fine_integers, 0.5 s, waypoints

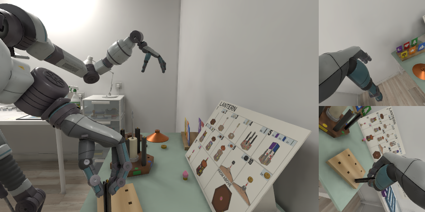R 567 -373 122, 17 -44 -88, 93 36 0, 4, tips 21 45 153, 34 69 155, 9 70 154. L 701 502 398, 0 0 -100, -100 0 0, 119, tips 21 14 152, 30 -130 154, 6 -130 154. Base. Camera 657 -726 371, 7 98 -18, 100 -7 2
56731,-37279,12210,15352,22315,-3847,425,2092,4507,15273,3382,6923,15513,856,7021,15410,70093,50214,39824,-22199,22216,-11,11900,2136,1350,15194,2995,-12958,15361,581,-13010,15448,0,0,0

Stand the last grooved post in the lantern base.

57135,-35722,15100,15348,22311,-3862,0,2242,5964,14799,3215,6087,15233,810,6371,15124,70079,50214,39838,-22198,22216,-14,11900,2136,1350,15194,2995,-12958,15361,581,-13009,15449,4,0,2
